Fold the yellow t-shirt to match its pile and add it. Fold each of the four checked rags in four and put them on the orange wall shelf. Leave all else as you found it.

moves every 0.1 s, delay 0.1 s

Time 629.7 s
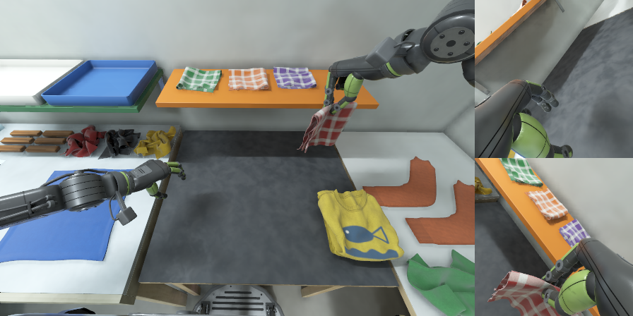C549 R560557344496599510466489593000t515531624i524545624m505545625r490543556l478542551e624542270 L452617323520595524440531426060t515491625i523416625m506416625r490460566l478461559e369556250

R524478507500512499500
R523479507500512500500
R524479510499510500500
R525480513499508500500
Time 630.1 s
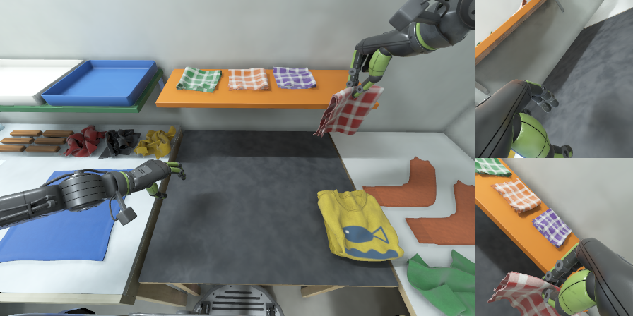C549 R569549347497599510481490598000t515531624i524545624m505545625r490543556l478542551e623539271 L452617323520595524440531426060t515491625i523416625m506416625r490460566l478461559e369556250

R526481517499506499500
R525482520499506499500
R522485523499507500500
R519489524498507500500
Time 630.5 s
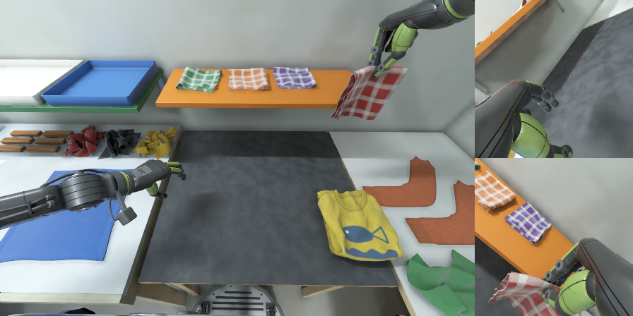C549 R580541356499600508491492599000t515531624i524545624m505545625r490543556l478542551e620536275 L452617323520595524440531426060t515491625i523416625m506416625r490460566l478461559e369556250

R515493526
R512496528499503499500
R510499530499502499500e482490518
R507499531499501500500
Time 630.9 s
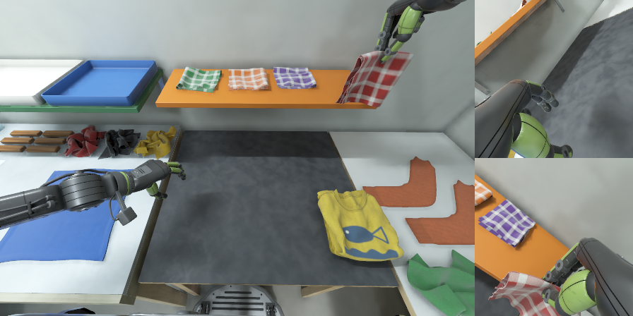C549 R587539368500600505497495600000t515531624i524545624m505546625r490543556l478542551e613532283 L452617323520595524440531426060t515491625i523416625m506416625r490460566l478461559e369556250

R504498527499501500500
R502499520
R501499510
R501499502
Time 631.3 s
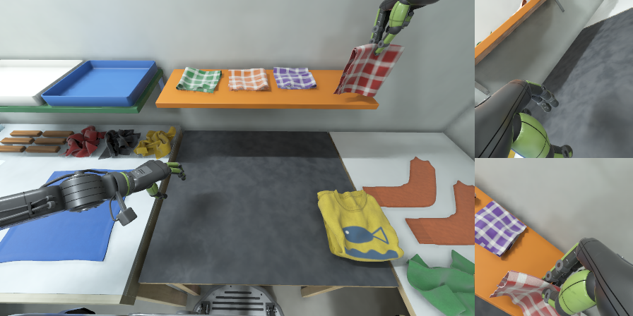C549 R588539378500600503498497600000t515531624i524545624m505546625r490543556l478542551e606530288 L452618322520595524440531426060t515491625i523416625m506416625r490460566l478461559e369556250

hold
hold
hold
hold
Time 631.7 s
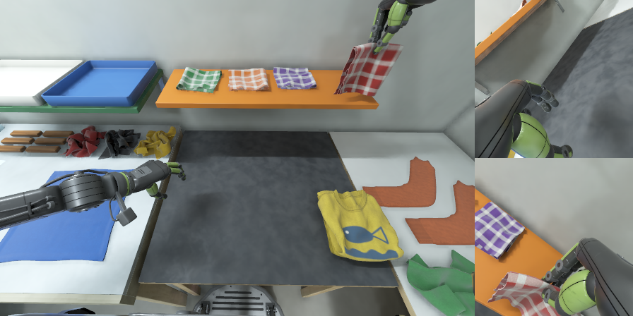C549 R588539379500600504498496600000t515531624i524545624m505546625r490543556l478542551e606530289 L452617323520595524440531426060t515491625i523416625m506416625r490460566l478461559e369556250

hold
hold
hold
hold
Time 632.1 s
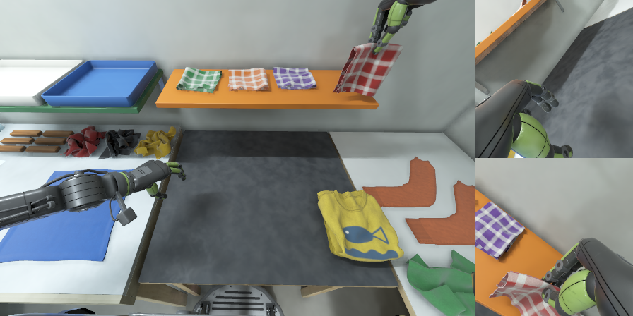C549 R588539379500600504498496600000t515531624i524545624m505546625r490543556l478542551e606530288 L452618323520595524440531426060t515491625i523416625m506416625r490460566l478461559e369556250

hold
hold
hold
hold
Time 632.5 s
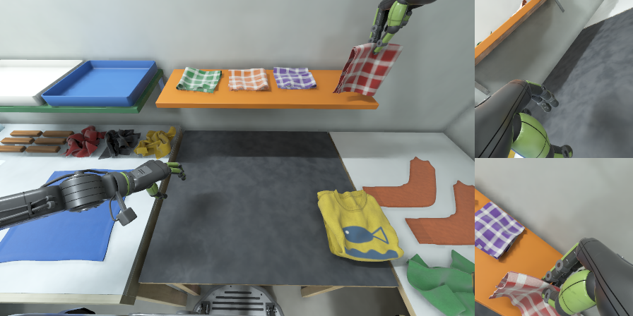C549 R588539379500600504498496600000t515531624i524545624m505546625r490543556l478542551e606530288 L452617323520595524440531426060t515491625i523416625m506416625r490460566l478461559e369556250

hold
R499502499500501500500
R499506499
R500510500501502500500
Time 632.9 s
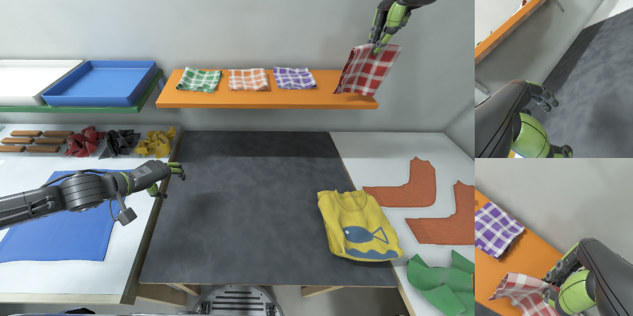C549 R588541379500600504499496600000t515531624i524545624m505546625r490543556l478542551e606531288 L452618323520595524440531426060t515491625i523416625m506416625r490460566l478461559e369556250

R500512501502502500500
R499512502502502500500
R499510504502502500500
R499508507502502500500
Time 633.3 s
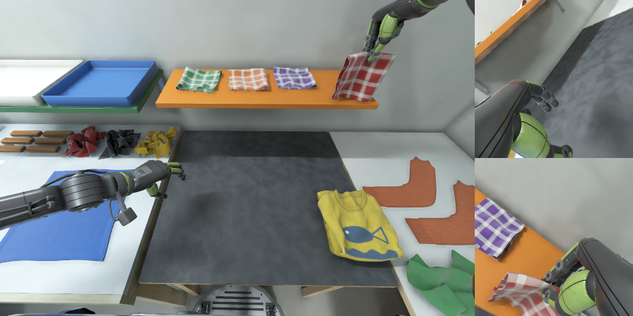C549 R588546381500600506502494600000t515531624i524545624m505546625r490543556l478542551e608534288 L452617323520595524440531426060t515491625i523416625m506416625r490460566l478461559e369556250

R499508510502502500500
R499507512502502500500
R500507512502502500500
R500508512503501500500
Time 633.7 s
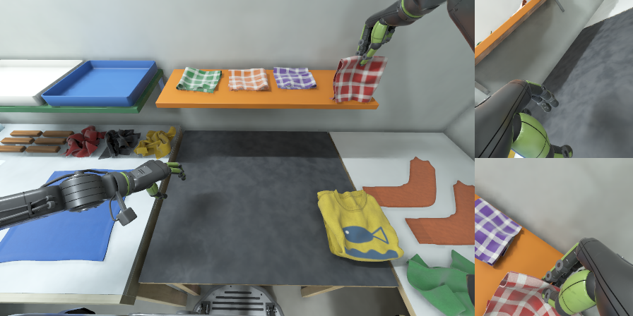C549 R588549386500600509505491599000t515531624i524545624m505546625r490543556l478542551e606535290 L452618323520595524440531426060t515491625i523416625m506416625r490460566l478461559e369556250

R500508511503501500500
R501507510503501499500
R501507509504501499500
R500508509504500500500
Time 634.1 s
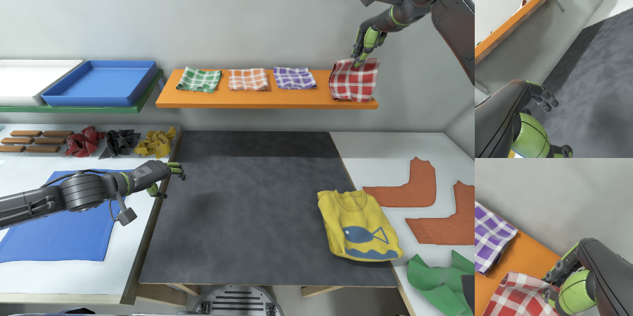C549 R588553391501599514506486599000t515531624i524545624m505546625r490543556l478542551e604538292 L452617322520595524440531426060t515491625i523416625m506416625r490460566l478461559e369556250

R501508510504500500500
R501508510503501500500
R500508510503501500500
R500508510504501500500
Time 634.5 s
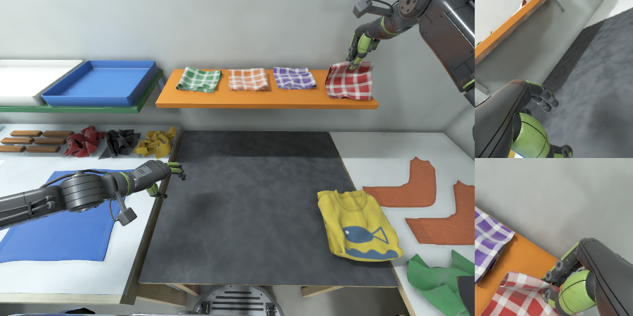C549 R588557396501598518506482598000t515531624i524545624m505546625r490543556l478542551e603540293 L452617322520595524440531426060t515491625i523416625m506416625r490460566l478461559e369556250

R501508510504501500500
R500509509504500500500
R500509509504500499500
R501510509505500499500e499504501
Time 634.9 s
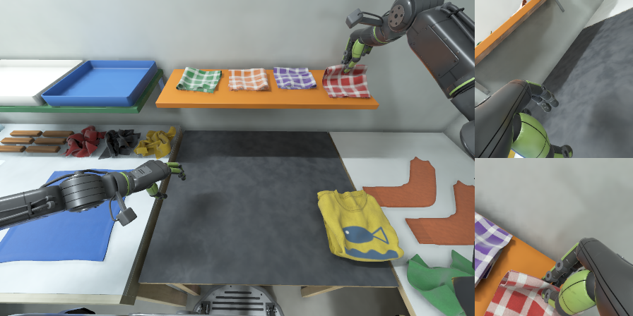C549 R588562402502597524506476597000t515531624i524545624m505546625r490543556l478542551e602543294 L452617322520595524440531426060t515491625i523416625m506416625r490460566l478461559e369556250

R501511509506500500500
R501510509507501500500
R500509509507501499500
R500507508507500499500
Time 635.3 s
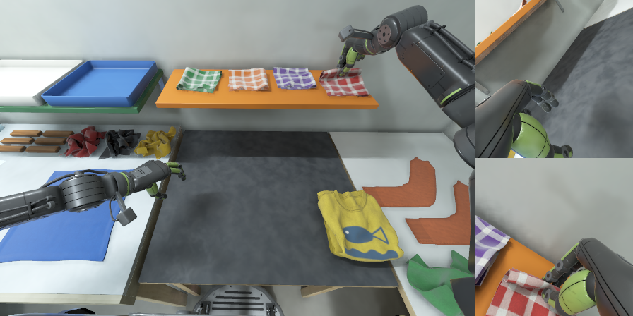C549 R588566406503595532507468594000t515531624i524545624m505546625r490543556l478542551e602546294 L452618322520595524440531426060t515491625i523416625m506416625r490460566l478461559e369556250

R500505507508500500500
R501503505509500500500
R501501504510500499500
R502500502509500499500
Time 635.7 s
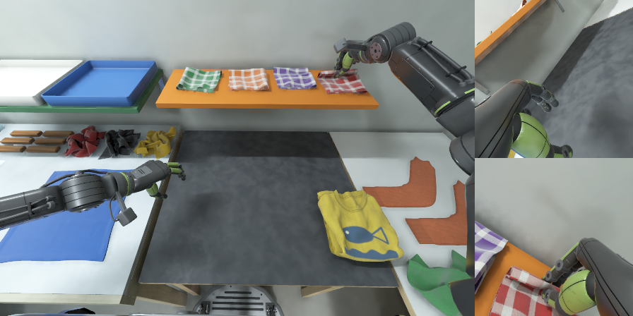C549 R588568410503589546506454589000t515531624i524545624m505546625r490543556l478542551e604550293 L452618322520595524440531426060t515491625i523416625m506416625r490460566l478461559e369556250

R500500501507500500500
R500499500504500500500
hold
hold
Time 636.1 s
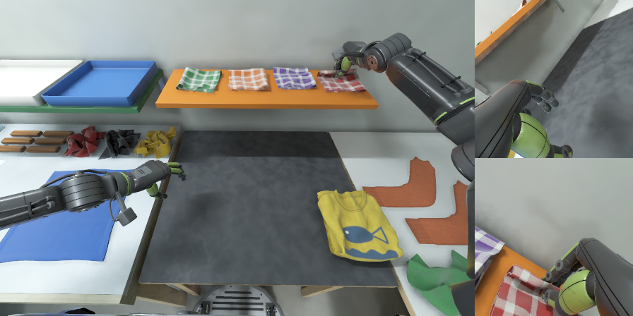C549 R588568411503587550506450586000t515531624i524545624m505546625r490543556l478542551e606552292 L452618322520595524440531426060t515491625i523416625m506416625r490460566l478461559e369556250

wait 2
R499498499502499500500
R497497500504498500500
R496497500505498500500
R496497500505498500500
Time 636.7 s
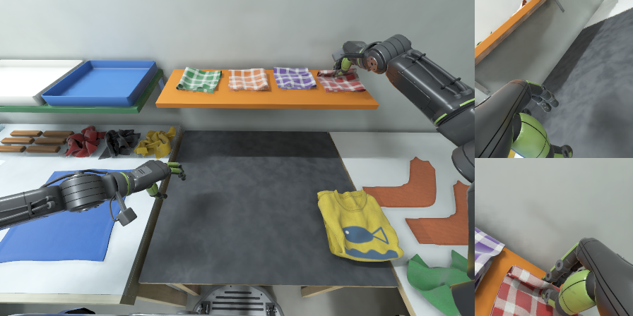C549 R587567411502584554504446584000t515531624i524545624m505546625r490543556l478542551e606553291 L452618322520595524440531426060t515491625i523416625m506416625r490460566l478461559e369556250

R498498500
hold
hold
hold
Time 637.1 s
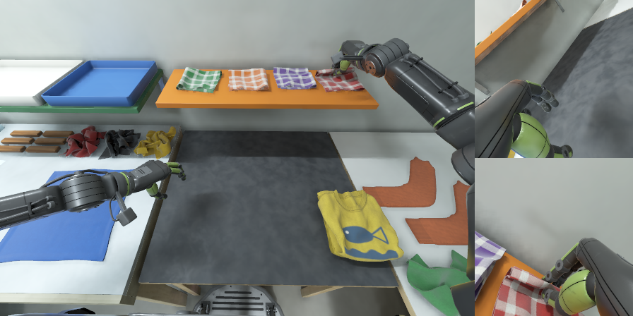C549 R586567412502583556503444583000t515531624i524545624m505546625r490543556l478542551e606553291 L452618322520595524440531426060t515491625i523416625m506416625r490460566l478461559e369556250

R500498500t502518495i497495498m500494496
R500498502t501510498i499504501m501504499r500500503l500500502
R500497503501500500500t501501500i502517503m502516501r500496506l501497505
R501495503502500500500t500497500i501516501m501516500r500498505l501497507
R501491503t500495501i501518501m501516501
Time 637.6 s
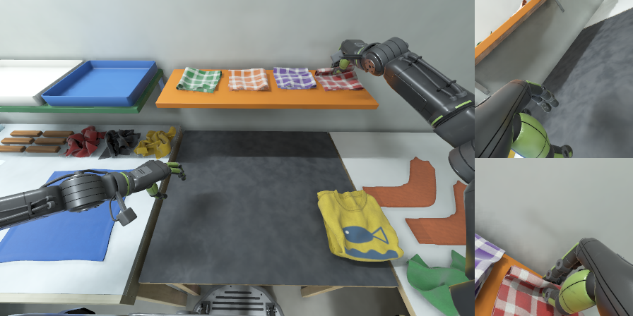C549 R586566413501583556503444583006t515533624i524552626m506555625r490541560l478540554e605553292 L452618322520595524440531426060t515491625i523416625m506416625r490460566l478461559e369556250

R500488502i499510499m500508500r500500502l500500504
R500485498500499500500i500505499m500503500r500500502
R500482493500498500500r500500502
R500482487500498500500m500499500r500500502
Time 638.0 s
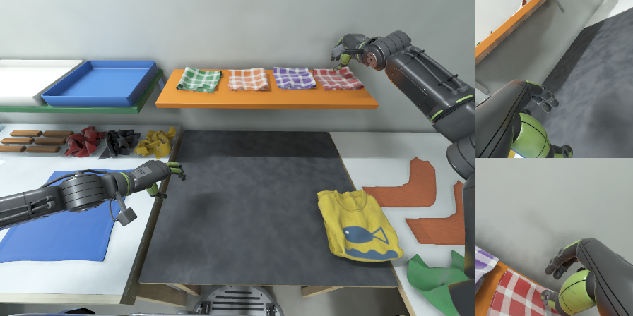C549 R586560413501582557502443582023t515528625i524565626m506566625r490541564l478539559e605550292 L452618322520595524440531426060t515491625i523416625m506416625r490460566l478461559e369556250

R500485483499498500500r500500502
R501488480498497500500
R500490479497497500500e513493487
R500494486
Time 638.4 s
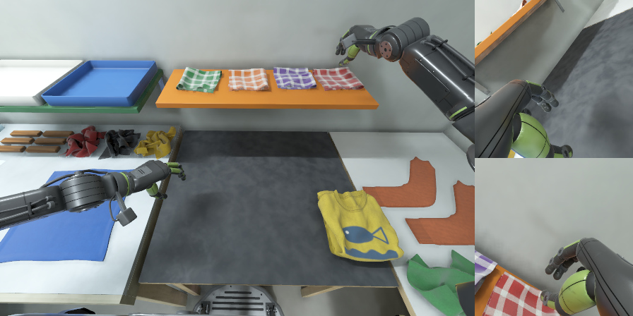C549 R586555406499584555499445584023t515528625i524565625m506565625r490541565l478539560e611548288 L452618322520595524440531426060t515491625i523416625m506416625r490460566l478461559e369556250

R500497494
hold
hold
hold
